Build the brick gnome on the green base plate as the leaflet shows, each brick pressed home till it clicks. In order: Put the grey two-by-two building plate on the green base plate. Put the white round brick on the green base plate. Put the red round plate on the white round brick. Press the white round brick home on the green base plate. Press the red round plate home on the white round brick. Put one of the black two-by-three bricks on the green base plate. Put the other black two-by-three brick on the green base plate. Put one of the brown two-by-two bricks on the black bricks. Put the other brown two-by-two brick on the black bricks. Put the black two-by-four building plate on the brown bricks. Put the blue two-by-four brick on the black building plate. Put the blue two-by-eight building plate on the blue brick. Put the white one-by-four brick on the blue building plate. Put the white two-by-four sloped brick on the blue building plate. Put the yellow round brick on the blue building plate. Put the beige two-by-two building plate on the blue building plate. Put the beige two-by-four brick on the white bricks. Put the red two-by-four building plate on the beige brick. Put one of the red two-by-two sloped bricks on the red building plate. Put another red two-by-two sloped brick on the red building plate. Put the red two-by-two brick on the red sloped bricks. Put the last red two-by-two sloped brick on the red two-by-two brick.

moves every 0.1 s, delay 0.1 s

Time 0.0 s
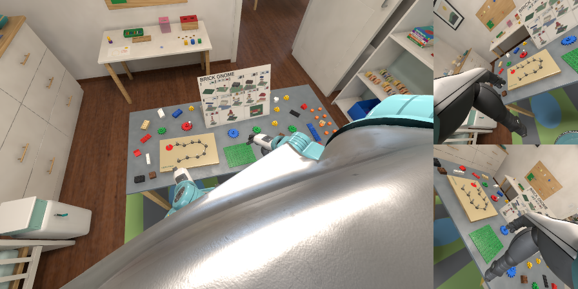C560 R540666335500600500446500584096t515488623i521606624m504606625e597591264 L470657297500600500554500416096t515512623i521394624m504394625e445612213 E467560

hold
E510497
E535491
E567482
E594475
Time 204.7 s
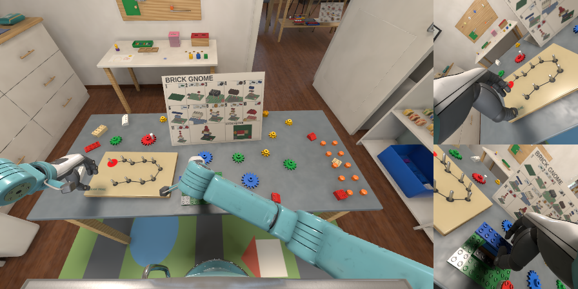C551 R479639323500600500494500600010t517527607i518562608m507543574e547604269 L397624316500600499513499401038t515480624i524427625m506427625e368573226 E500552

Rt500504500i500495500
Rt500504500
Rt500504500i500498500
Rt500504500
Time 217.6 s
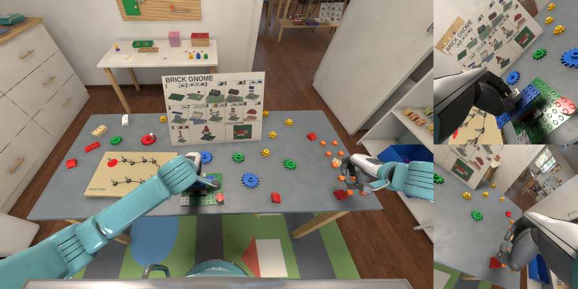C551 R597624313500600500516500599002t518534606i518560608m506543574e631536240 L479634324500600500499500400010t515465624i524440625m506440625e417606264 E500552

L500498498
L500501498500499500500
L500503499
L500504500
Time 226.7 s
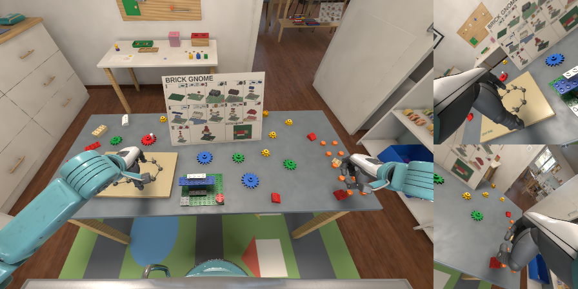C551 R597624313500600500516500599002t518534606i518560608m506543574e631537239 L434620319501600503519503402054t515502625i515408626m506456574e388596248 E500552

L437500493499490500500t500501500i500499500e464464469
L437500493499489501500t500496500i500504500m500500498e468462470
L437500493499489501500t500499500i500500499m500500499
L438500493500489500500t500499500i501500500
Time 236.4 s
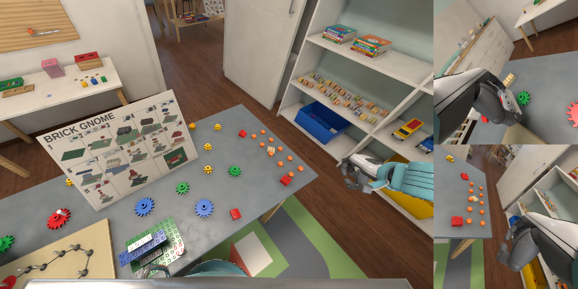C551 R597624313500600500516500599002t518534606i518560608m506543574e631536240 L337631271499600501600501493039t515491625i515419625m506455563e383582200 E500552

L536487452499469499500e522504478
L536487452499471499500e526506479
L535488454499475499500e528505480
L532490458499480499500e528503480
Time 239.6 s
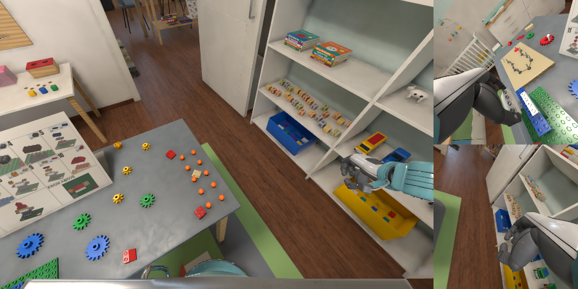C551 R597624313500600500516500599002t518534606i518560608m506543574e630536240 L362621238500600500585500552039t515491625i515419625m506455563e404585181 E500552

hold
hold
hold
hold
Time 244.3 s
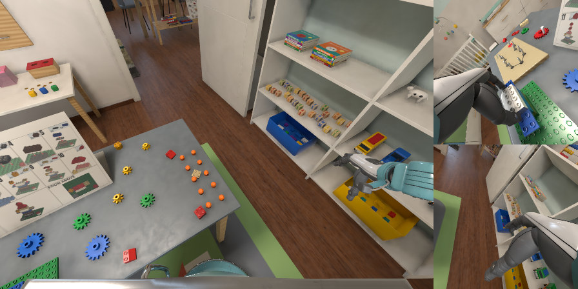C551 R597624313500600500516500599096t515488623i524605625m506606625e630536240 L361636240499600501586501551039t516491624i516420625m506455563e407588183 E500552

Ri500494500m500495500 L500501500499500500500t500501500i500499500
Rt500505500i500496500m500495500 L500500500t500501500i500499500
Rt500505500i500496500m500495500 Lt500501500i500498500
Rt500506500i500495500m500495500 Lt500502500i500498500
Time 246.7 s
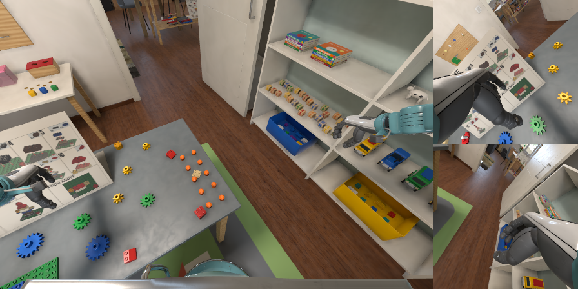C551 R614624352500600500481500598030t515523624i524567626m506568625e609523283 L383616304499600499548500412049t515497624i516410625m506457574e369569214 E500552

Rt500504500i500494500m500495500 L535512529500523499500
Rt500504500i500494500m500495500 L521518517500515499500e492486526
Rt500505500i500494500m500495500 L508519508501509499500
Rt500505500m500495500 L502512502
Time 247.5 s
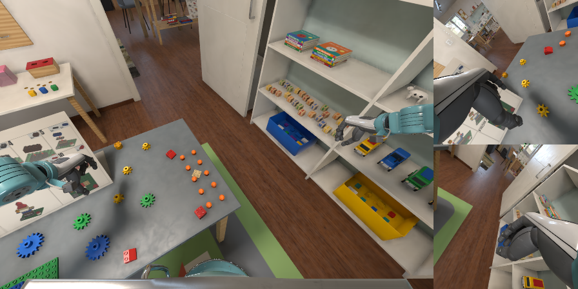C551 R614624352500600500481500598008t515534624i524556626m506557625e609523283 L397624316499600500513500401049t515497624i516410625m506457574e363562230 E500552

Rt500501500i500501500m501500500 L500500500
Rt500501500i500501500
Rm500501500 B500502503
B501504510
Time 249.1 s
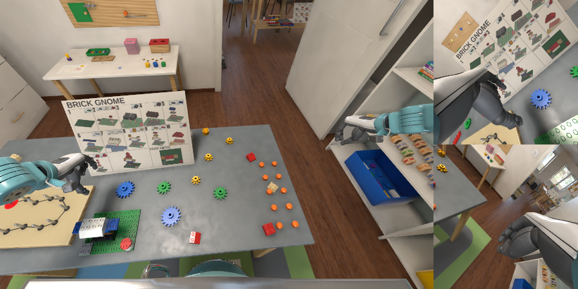C551 R614624352500600500481500598004t515537624i524556625m506557625e612523279 L397624316499600500513500401049t515497624i516410625m506457574e365562233 E500552

B506529580
B506528578
B506528575
B505527571
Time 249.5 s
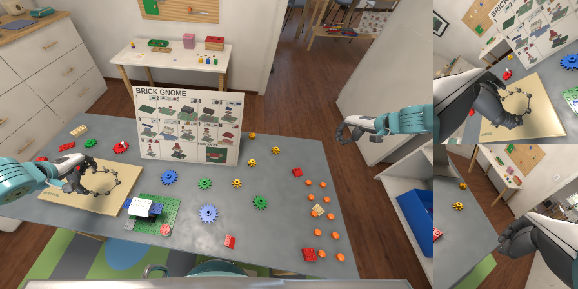C551 R614624352500600500481500598004t515537624i524556625m506557625e612523279 L397624316500600500513500401049t515497624i516410625m506457574e365562233 E500552

B505524566
B505522560
B505520553
B504517546
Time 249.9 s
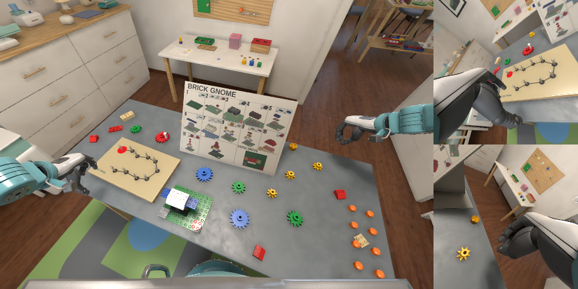C551 R614624352500600500481500598004t515537624i524556625m506557625e611523280 L397624316500600500513500401049t515497624i516410625m506457574e365562232 E500552

B503513538
B503510529
B502507520
B501504510
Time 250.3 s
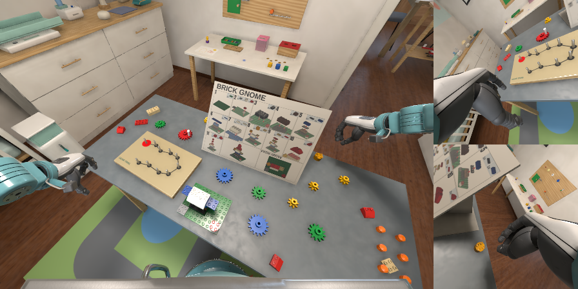C551 R614624352500600500481500598004t515537624i524556625m506557625e610523282 L397624316500600500513500401049t515497624i516410625m506457574e364562231 E500552

hold
hold
hold
hold
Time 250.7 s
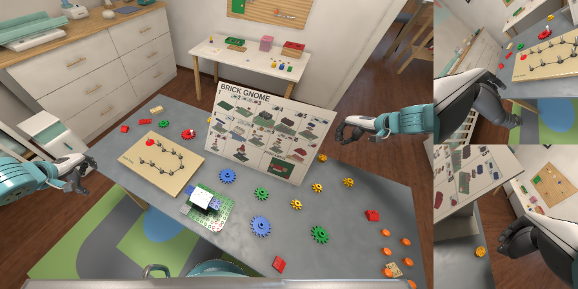C551 R614624352500600500481500598004t515537624i524556625m506557625e609523283 L397624316499600500513500401049t515497624i516410625m506457574e363562230 E500552

hold
hold
hold
R497500490500502500500t500494500i500506500m500506500
R492500479500504500500t500488500i500512500m500512500
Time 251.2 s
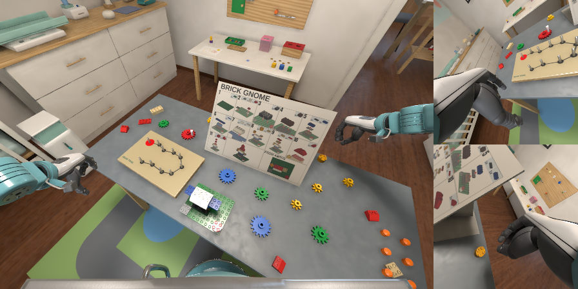C551 R614624352500600500481500598004t515537624i524556625m506557625e609523283 L397624316499600500513500401049t515497624i516410625m506457574e363562230 E500552

R487500466500507500500t500484500i500516500m500516500
R484501455500511500500t500487500i500512500
R480501448500514500500i500507500
R480500447500515500500
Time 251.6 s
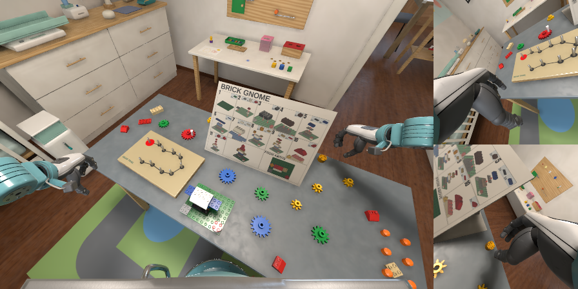C551 R609624339500600500491500600035t515522624i524572625m506572625e620523268 L397624316499600500513500401049t515497624i516410625m506457574e363562230 E500552

R483499459500512501500e519523452
R488500472500507501500e508516471
R492501479499505500500e506516477
R494501480499505500500e506517477
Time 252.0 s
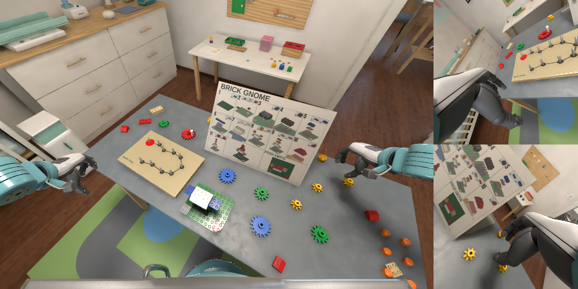C551 R601624322500600501508499600040t515519624i524574625m506574625e630533246 L397624316499600500513500401049t515497624i516410625m506457574e363562230 E500552

R493501480500505500500e503508483 Le500499500
R492501480500504500500e500492496 Le499500500
R493501482500503500500e499484501
R497500489
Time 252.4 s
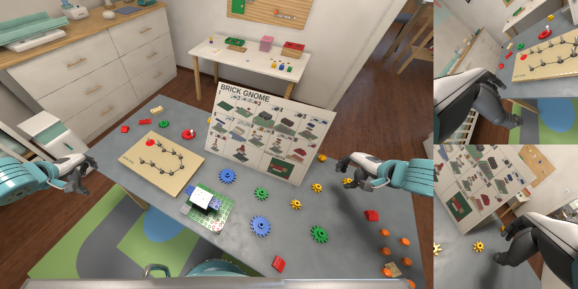C551 R598624314500600501515499599040t515519624i524574625m506574625e631536240 L397624316499600500513500401049t515497624i516410625m506457574e363562230 E500552

hold
R500500499499500500500
hold
hold
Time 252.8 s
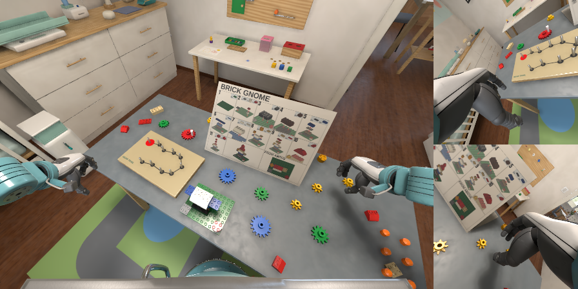C551 R597624311500600501516499599040t515519624i524574625m506574625e631533240 L397624316499600500513500401049t515497624i516410625m506457574e363562230 E500552

hold
Re500505495
Re501510491
R500500500e501511491 Le500500500
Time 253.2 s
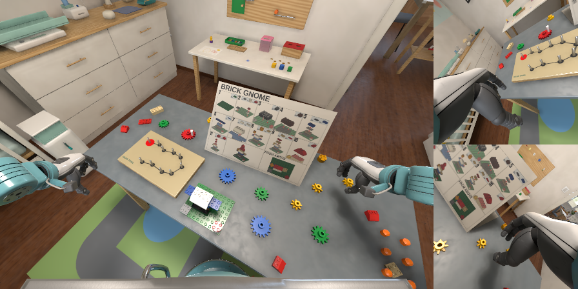C551 R597624311500600500516500599040t515519624i524574625m506574625e631534239 L397624316499600500513500401049t515497624i516410625m506457574e363562230 E500552

Re502509494
hold
Re500505496 Le499499500
hold
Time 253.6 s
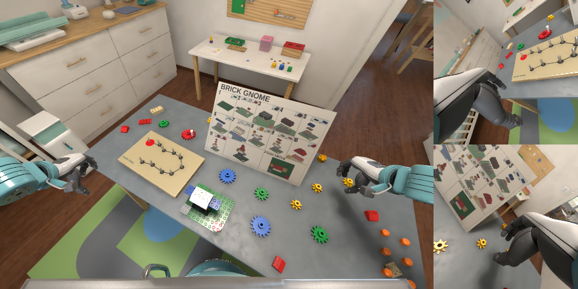C551 R597624311500600500516500599040t515519624i524574625m506574625e631538237 L397624316499600500513500401049t515497624i516410625m506457574e363562230 E500552

hold
Re501502498
hold
Re500504497
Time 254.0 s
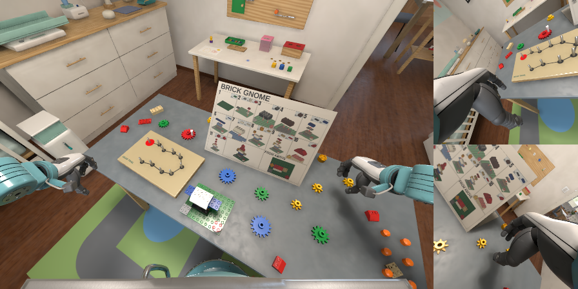C551 R597624311500600500516500599040t515519624i524574625m506574625e631539235 L397624316499600500513500401049t515497624i516410625m506457574e363561230 E500552

Le501504499
hold
R501501499
Re500503497 Le500499500
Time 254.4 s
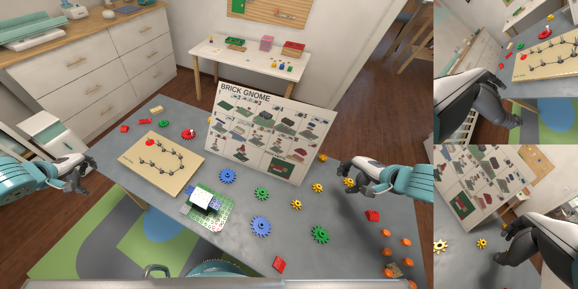C551 R597624311500600500516500599040t515519624i524574625m506574625e631540235 L397623316499600500513500401049t515497624i516410625m506457574e363562230 E500552

hold
hold
hold
hold
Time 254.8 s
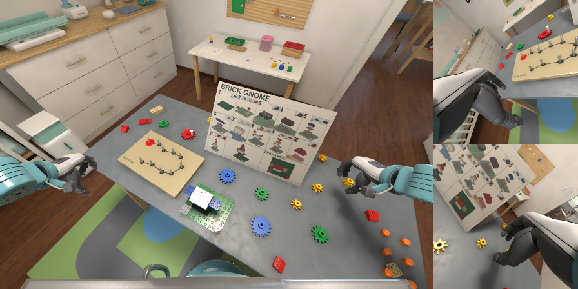C551 R597624311500600500516500599040t515519624i524574625m506574625e631541234 L397624316499600500513500401049t515497624i516410625m506457574e363562230 E500552

Re500501499
Re500501499
Re499501499
Re499500499
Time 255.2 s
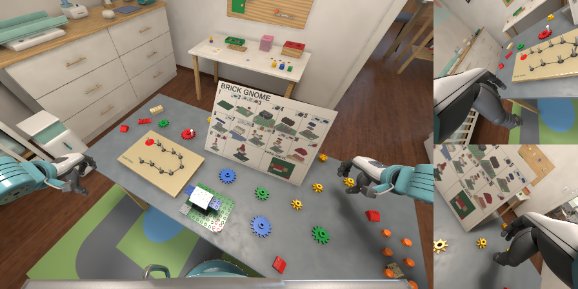C551 R597623311500600500516500599040t515519624i524574625m506574625e631540234 L397623316499600500513500401049t515497624i516410625m506457574e363561230 E500552

Re499501499
R500500500
hold
hold
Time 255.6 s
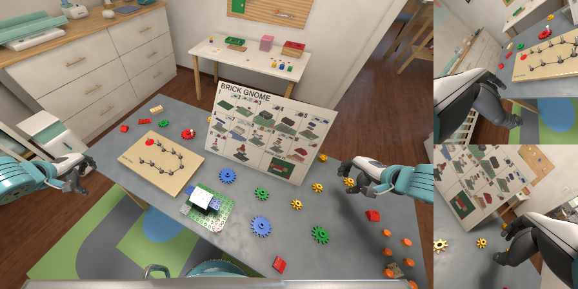C551 R597623311500600500516500599040t515519624i524574625m506574625e631541234 L397623316499600500513500401049t515497624i516410625m506457574e363561230 E500552

R503503508
R506506518
R509509530500499500500
R512512539500498500500
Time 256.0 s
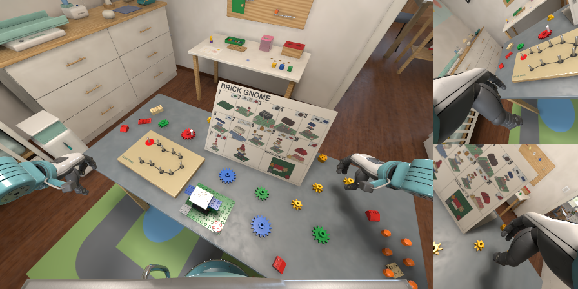C551 R599625315500600500516500599040t515519624i524574625m506574625e631542236 L397623316499600500513500401049t515497624i516410625m506457574e363561230 E500552

R514515546500497500500
R516516551500496500500
R516517552501496500500
R516519551501497500500
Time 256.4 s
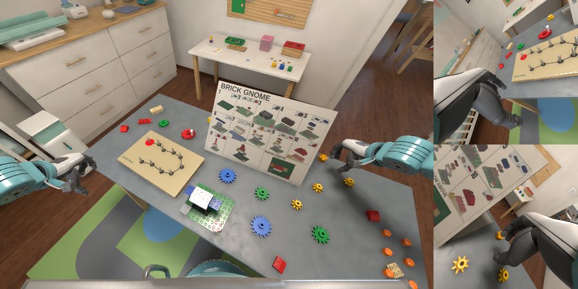C551 R605632335499600499511501599040t515519624i524574625m506574625e628551248 L397623316499600500513500401049t515497624i516410625m506457574e363561230 E500552

R514521544500497499500
R512523536e481515533
R508523522
R504520509
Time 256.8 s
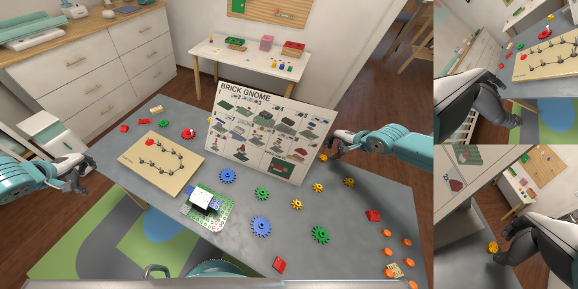C551 R611641352500600499508501600040t515519624i524574625m506574625e621559263 L397623316499600500513500401049t515497624i516410625m506457574e363561230 E500552

R501513501501500500500
hold
hold
hold
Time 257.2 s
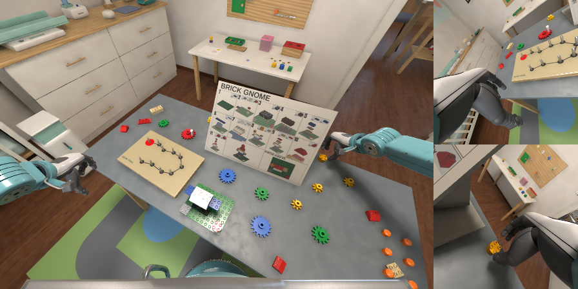C551 R611645353500600500508500600040t515519624i524574625m506574625e619562266 L397623316499600500513500401049t515497624i516410625m506457574e363561230 E500552

R500510500
R499519501
R499522501
R500518501
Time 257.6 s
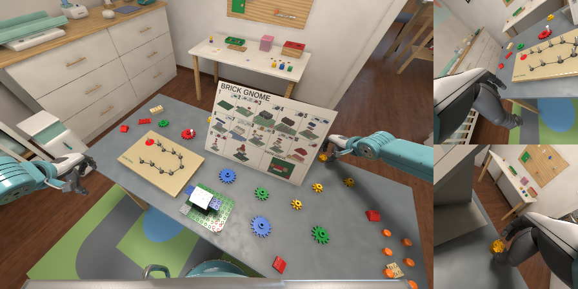C551 R611650354500600500508500600040t515519624i524574625m506574625e617564267 L397623316499600500513500401049t515497624i516410625m506457574e363561230 E500552

R501511500
hold
hold
Rt500503500i500497500m500498500
Rt500509500i500492500m500492500
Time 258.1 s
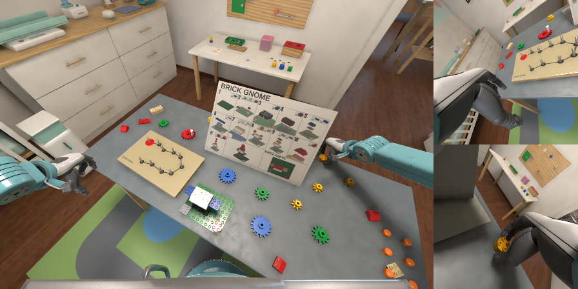C551 R611654354500600500508500600040t515519624i524574625m506574625e615567269 L397623316499600500513500401049t515497624i516410625m506457574e363561230 E500552

Rt500512500i500488500m500489500
Rt500511500i500488500m500489500
Rt500502499i500499499m500500499
Rt501510497i499498498m500499498
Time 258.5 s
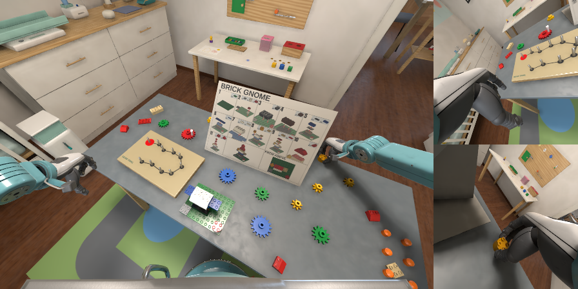C551 R611654354500600500508500600026t515525625i524565626m507566626e615567269 L397623316499600500513500401049t515497624i516410625m506457574e363561230 E500552

Rt502517494i498495497m499496497
Rt502518495i499492498m499493498
Ri499490497m500491497
hold
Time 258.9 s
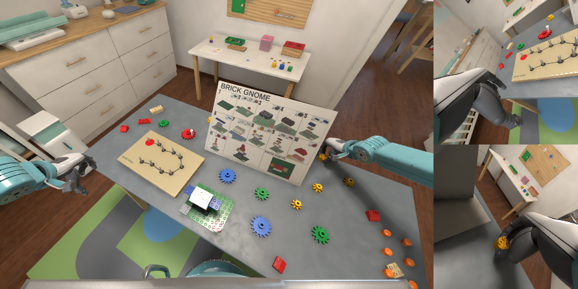C551 R611654354500600500508500600025t515528624i524567625m506568625e615567269 L397623316499600500513500401049t515497624i516410625m506457574e363561230 E500552

hold
R500491500i498491498
R500481500
R500471500
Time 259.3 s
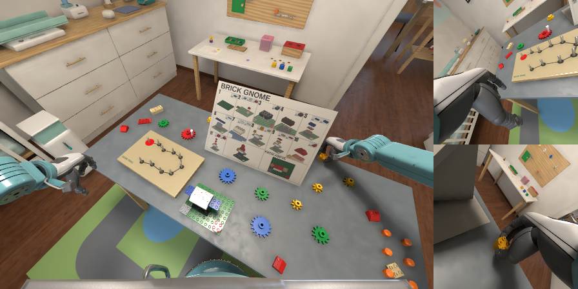C551 R611651354500600500508500600025t515527624i524567625m507567625e616566268 L397623316499600500513500401049t515497624i516410625m506457574e363561230 E500552

R500466500
R500470500
R500477500
R499488499
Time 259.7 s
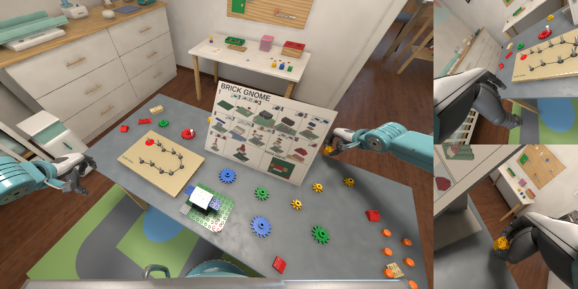C551 R611639354500600500508500600025t515527624i524567625m507567625e620560265 L397623316499600500513500401049t515497624i516410625m506457574e363561230 E500552

R500496500
hold
hold
B500500499
B499503492
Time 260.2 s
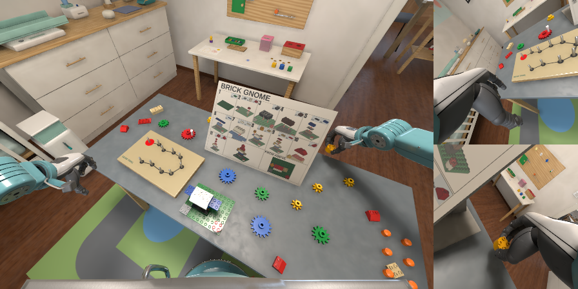C551 R611637354500600500508500600025t515527624i524567625m507567625e621559264 L397623316499600500513500401049t515497624i516410625m506457574e363561230 E500552

B496508480
B494514465
B492520452
B491525442
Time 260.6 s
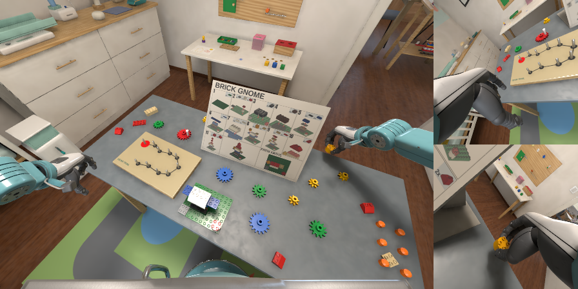C551 R611637354500600500508500600025t515527624i524567625m507567625e621559264 L397623316499600500513500401049t515497624i516410625m506457574e363561230 E500552

B490528435
B490529430
B490529428
B490529430
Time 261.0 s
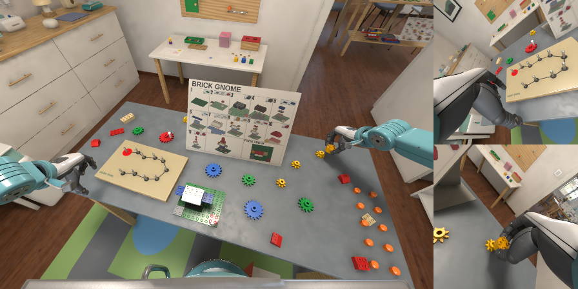C551 R611637354500600500508500600025t515527624i524567625m507567625e621559264 L397623316499600500513500401049t515497624i516410625m506457574e363561230 E500552

B490527435
B491524442
B493519453
B495514465
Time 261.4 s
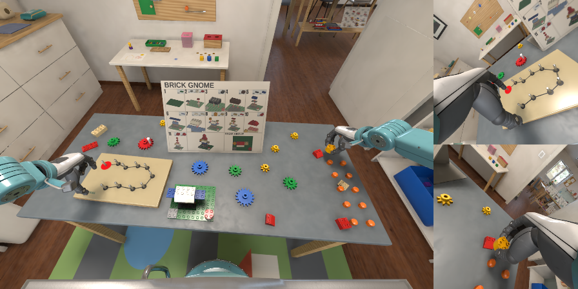C551 R611637354500600500508500600025t515527624i524567625m507567625e621559264 L397623316499600500513500401049t515497624i516410625m506457574e363561230 E500552

B497508479
hold
hold
R499488503500499500500 B500500500
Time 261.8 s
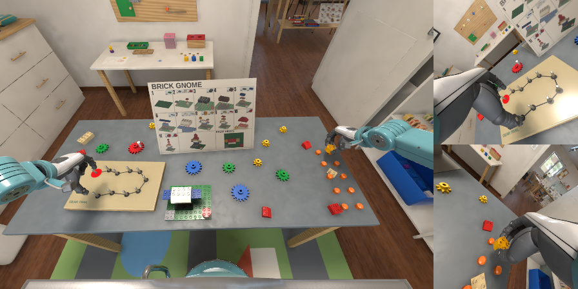C551 R611637354500600500508500600025t515527624i524567625m507567625e621559264 L397623316499600500513500401049t515497624i516410625m506457574e363561230 E500552

R494474504500498500500
R479467498500498500500
R464470490500497500500
R450481484499497500500
